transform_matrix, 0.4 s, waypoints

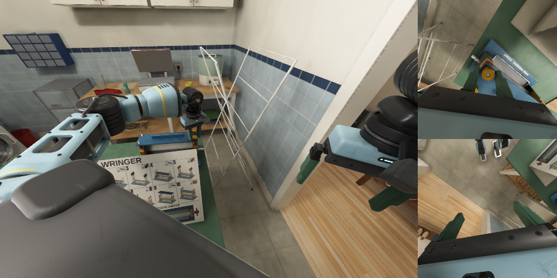R 346 -116 1193, 0 0 -100, 0 100 0, 110. L 561 350 998, -1 1 -100, -86 51 2, 35. Base. Head 27 40. Camera 107 39 1439, 68 35 -64, 45 -89 0
right matrix: -1.000 0.001 0.000 0.346 0.001 1.000 0.000 -0.116 0.000 0.000 -1.000 1.193; gripper: 0.110
left matrix: -0.510 -0.860 -0.011 0.561 -0.860 0.510 0.014 0.350 -0.006 0.016 -1.000 0.998; gripper: 0.035
base: 0.000 0.000 0.000
head: 0.471 0.697

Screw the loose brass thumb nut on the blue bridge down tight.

right matrix: -1.000 0.001 -0.001 0.346 0.001 1.000 0.001 -0.116 0.001 0.001 -1.000 1.193
left matrix: 0.307 -0.952 -0.011 0.561 -0.952 -0.307 0.007 0.350 -0.010 0.009 -1.000 0.998
